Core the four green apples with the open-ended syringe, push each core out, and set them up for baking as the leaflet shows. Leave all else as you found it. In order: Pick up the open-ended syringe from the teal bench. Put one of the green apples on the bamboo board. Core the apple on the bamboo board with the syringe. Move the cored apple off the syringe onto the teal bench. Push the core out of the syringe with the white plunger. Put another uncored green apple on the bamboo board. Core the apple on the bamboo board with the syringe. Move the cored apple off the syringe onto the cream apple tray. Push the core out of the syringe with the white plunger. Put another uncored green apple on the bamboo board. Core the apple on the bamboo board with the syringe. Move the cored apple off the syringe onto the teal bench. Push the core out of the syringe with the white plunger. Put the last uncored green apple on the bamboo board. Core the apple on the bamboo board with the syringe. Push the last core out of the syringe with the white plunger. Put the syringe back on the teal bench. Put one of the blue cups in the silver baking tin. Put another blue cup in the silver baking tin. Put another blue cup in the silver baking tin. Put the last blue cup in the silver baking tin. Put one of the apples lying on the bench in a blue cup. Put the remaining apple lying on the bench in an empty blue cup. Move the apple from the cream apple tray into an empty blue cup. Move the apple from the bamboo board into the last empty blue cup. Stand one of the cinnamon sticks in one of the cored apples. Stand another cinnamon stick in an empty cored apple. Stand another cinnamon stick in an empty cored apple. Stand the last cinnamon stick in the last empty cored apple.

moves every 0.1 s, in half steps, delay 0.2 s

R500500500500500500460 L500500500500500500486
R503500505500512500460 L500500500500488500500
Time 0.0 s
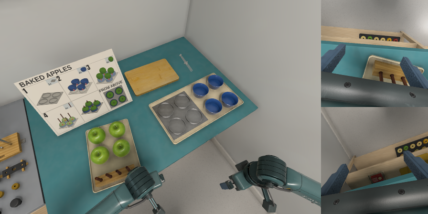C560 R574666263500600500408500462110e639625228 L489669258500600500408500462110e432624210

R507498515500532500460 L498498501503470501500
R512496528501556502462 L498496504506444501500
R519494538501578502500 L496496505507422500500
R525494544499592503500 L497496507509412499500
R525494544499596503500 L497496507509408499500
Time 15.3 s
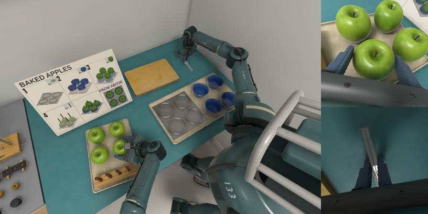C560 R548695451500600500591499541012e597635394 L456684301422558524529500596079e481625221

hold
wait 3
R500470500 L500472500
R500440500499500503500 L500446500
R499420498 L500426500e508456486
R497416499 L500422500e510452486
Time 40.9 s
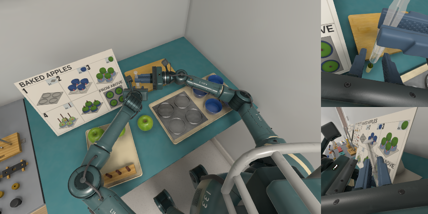C560 R473646371400501495495500600012e598656347 L475669375502559581600499499032e449631260

L493494436499498503540e465482451
L472492421501482502540
L451496420500462500540
L434498423500446500540
L426498426500438500540
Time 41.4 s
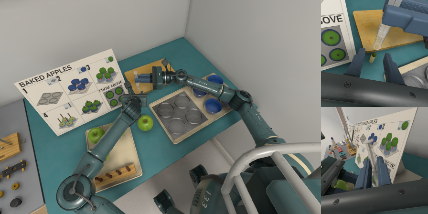C560 R473646371400500494494500600012e598656346 L473667364497558581600500504042e443629252

L431500418501434502536e489494479
L441502405501432502500e496486486
L456500391500432500500e498486489
L468500383500436500500
L479498398501446502500
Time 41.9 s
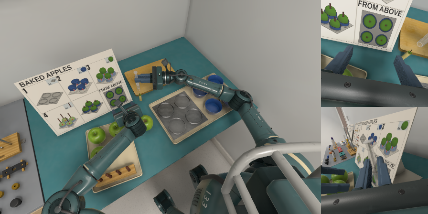C560 R473646371400500495495500600012e598656346 L457667342455558568583500555087e438628244

L485500422499458503500
L492500456498476501500
hold
hold
hold
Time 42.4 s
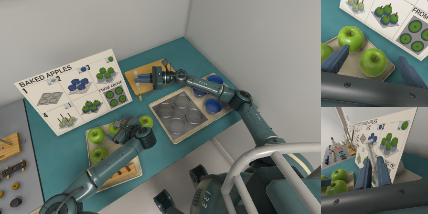C560 R473646371400500495495500600012e598656347 L452667320431557545554500584096e438627242

L492522517
L482546532
L483558529
L490556518
L495554508
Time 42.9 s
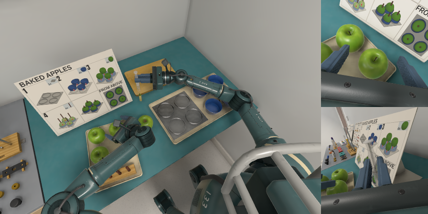C560 R473646371400501495495500600012e598656347 L449673323431557543553500585096e438631245

L497552502
L498532501
hold
L500500500
L500500500499500498460
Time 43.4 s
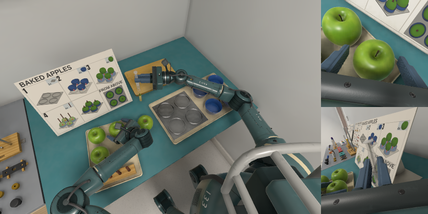C560 R473646371400501495495500600012e598656347 L448685325431557544553500585096e439637246

L500500500499500498460
L500500500500500500460
L500500500500500500460
L500500500500500500490e500492500
L500500500500500500490
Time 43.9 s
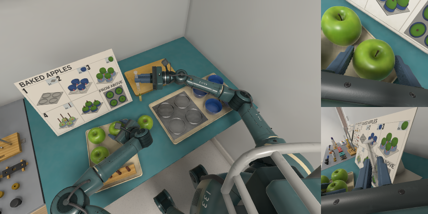C560 R473646371400500495495500600012e598656347 L448685325431558543553500585078e439637246

L500500500500500500490
hold
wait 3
R517490508 L500468500
R538482519498500501500 L500436500
R567486532 L503416505503502501500
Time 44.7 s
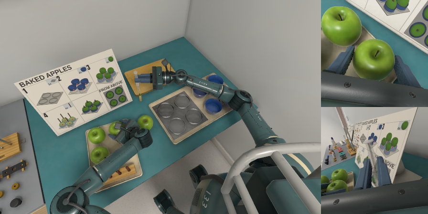C560 R473646371400501494494500600012e599655347 L448685325431558543553501585077e439635246

R585500542500498500500 L508416516501506502500
R597508551 L521422541500514500500
R598508552 L535436568500526500500e520466525
R596510553e554502492 L546462594501536502500e525480536
R593510555 L555484612501542502500e527498544
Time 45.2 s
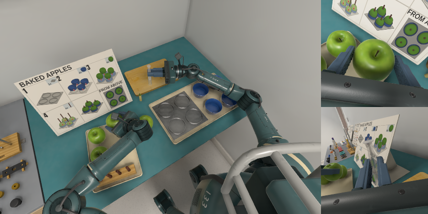C560 R493645382400500494494500600012e614657346 L451664331435558549560500580077e441626247

R588508556 L560498620500546500500e534504552
R583508555 L563500621500548500500
R568508545 L564498618502548499500
R549504533 L562500617502548499500
R525502518 L562500617503548501500
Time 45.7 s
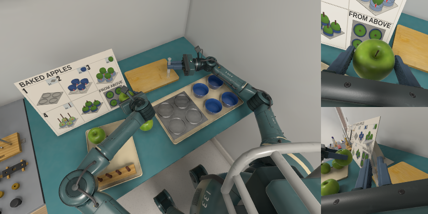C560 R514647395400500494494500600012e622657345 L464661358455558568584501555077e448626258

R509500506 L563502614503546501500
L560508609503544501500
L553518597503540501500
L539534570502530499500
R494500499 L526550545500518500500
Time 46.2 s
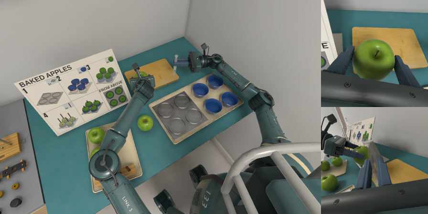C560 R521647400400500494494500600012e623657345 L480661389487558581599500515077e463631274

R475498497 L513560525501510502500
R449496496 L507564512
R430494494 L502564503500502500500
R423494493 L500556500
R423496493 L500534500
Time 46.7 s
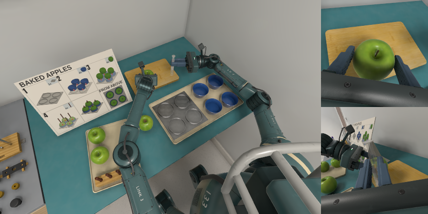C560 R516647400400500494494500600012e619657345 L486674401500557582600500499077e475641281

R423496493
R423494493
R426494494
R433496494
R446496496
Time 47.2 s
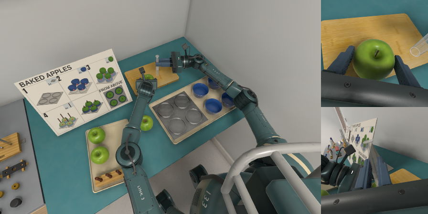C560 R495645398400500494494500600012e602655347 L486682401501557582600500499077e476645281

R469498496
hold
R500500500
R501500502498500501500
hold
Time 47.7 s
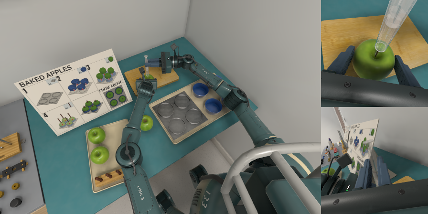C560 R484644396400500494494500600012e591654346 L486682401501558582600500499077e476645281

R500504500
R499518498
R498532497
R499538498 L500502500
R499536498 L500502500502500499500
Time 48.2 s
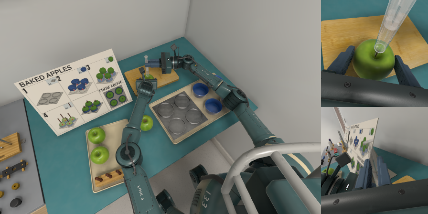C560 R484646397400500494494500600012e591655346 L486682401501557582600500499077e476645281

R500532500 L500502500
R499534498499500498510
R499548498498500497503 L500502500499500498500
R497562499
R498572501
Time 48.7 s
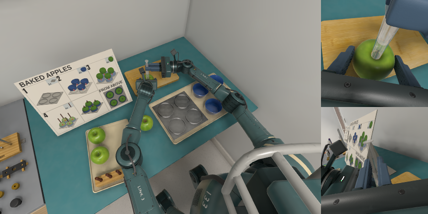C560 R484651396400497494494499600012e590658345 L486682401501557582600500499077e476646281

R501580502
R500586500
R498590501
R498594501497500488500 L500502500
R500598500
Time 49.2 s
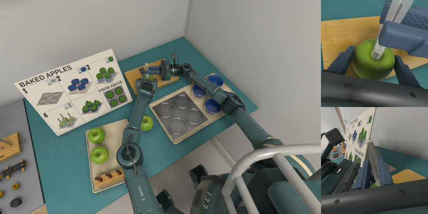C560 R484657396400495494494499600016e589662343 L486682401501557582600500499077e476646282

R500602500
R499602498
R499592498
hold
hold
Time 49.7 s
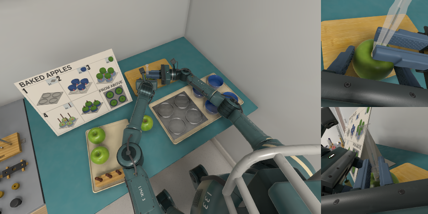C560 R484666396400494494494499600016e586666341 L486682401501557582600501499077e476646281

hold
R500544500
R498518501497500488505
R497484502496500490500e516478511
R496452500
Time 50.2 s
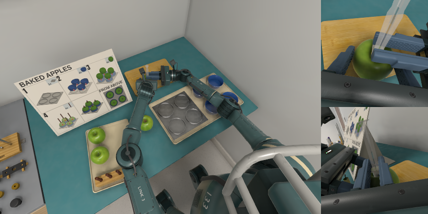C560 R483667396400496494494499600016e587665342 L486682400501556583600500499077e476646281

R496432500
R496448500
R496472500
hold
hold
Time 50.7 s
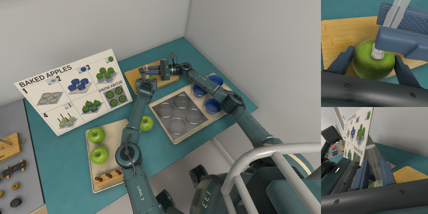C560 R482657396400500494494501600021e589659344 L486682401501557582600499499077e476645281

R501500502500500500479
hold
hold
hold
R500498500 L500504500
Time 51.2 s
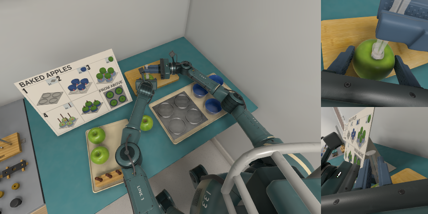C560 R482655396400500494494501600013e589658345 L486682401501557582600500499077e476645281

R500482500 L500512500
R500462500 L500522500499500498500
R500442500 L499524498
R499426498
R496422498
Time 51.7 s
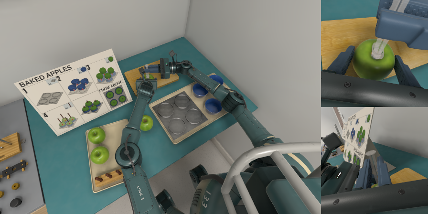C560 R483654397400503495495500600012e590656345 L487681401502555583600499498077e475646281

R497430499
R500428500
R500418500500500507500
R499420498 L497528495
R499426498 L497524495
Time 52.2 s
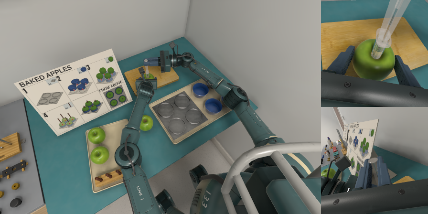C560 R482642396400503494494501600012e590650346 L487681401502555584600499498077e475645281

R500448500 L500522496
hold
hold
hold
hold
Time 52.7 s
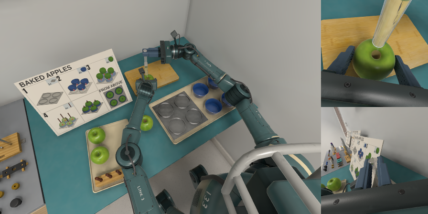C560 R482628396400499494494500600012e589645347 L486682401501557582600499499077e476646281

R499480503
R499452503
R500428500
R501420502 L500502500
R501428502 L500480500
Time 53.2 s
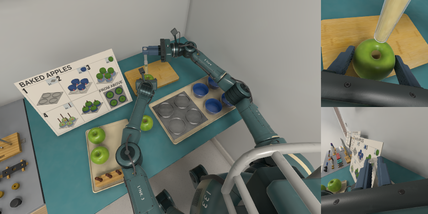C560 R482624396400500494494500600012e589642347 L486682401501557582600499499077e476646281

R501446502 L500454500
R501470502 L500432500
L501430497
L497432495501500502500
L491438485
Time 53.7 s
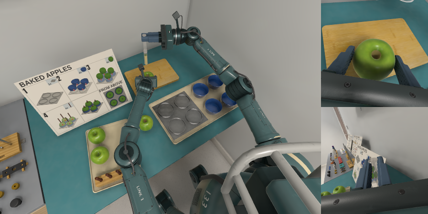C560 R483608396400500495495500600012e585631345 L486675400502558582600499499077e475642281

L477458455500498500500
L462480423500496500500e404472439
L448494400500494500500
L445500388500494500500
L446500385500496500500
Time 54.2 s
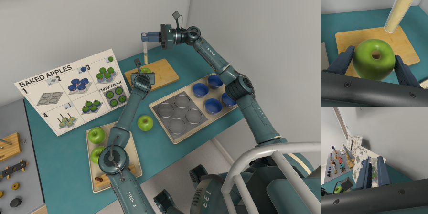C560 R483608396400500495495500600012e585632345 L482662391500557582600500500077e463633274

L444502386499496498500
L445500388499496498500
L444502386498494501500e443494392
L444500386500494500500
L447502392500494500500
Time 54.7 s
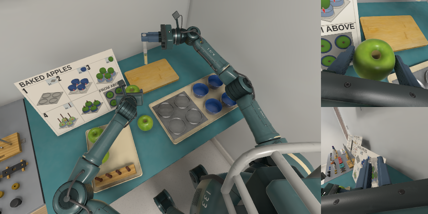C560 R483608396400500495495500600012e585632345 L467662358496557582600499506077e437632242

L454506406
L464512426497498499500
L478522453499498498500
L490536476500498500500
L495544491
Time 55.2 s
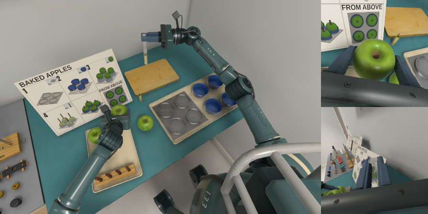C560 R483608396400500495495500600012e585632345 L456663335493557582600499509077e431633221

L499544498e499514498
L500542500e500512504
L500544500e500516504
L500544500e499516503
L500544500
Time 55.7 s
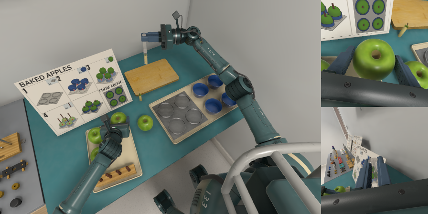C560 R483608396400500495495500600012e585631346 L454674332492557581599499510077e430639218

L500542500
L500538500
L500524500
hold
hold
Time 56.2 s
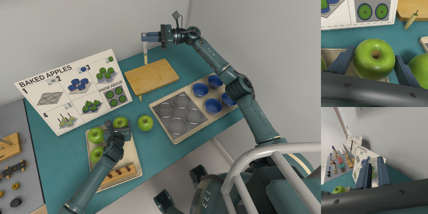C560 R483608396400500495495500600012e585632345 L454685332492558581599499510077e431643219

hold
L500500500500500500500
hold
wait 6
L500500500500500500515
hold
